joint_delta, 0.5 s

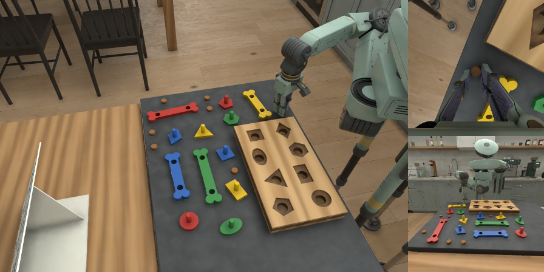R joints 100 110 -62 143 -56 90 -92, 463 -89 23, 0 0 -100, 65 76 0, 21. Torso joints 455. Base. Camera 555 789 822, 15 -64 -75, -98 -22 -1

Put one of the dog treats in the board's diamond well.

R447522576473571535596497 T501 B500500500
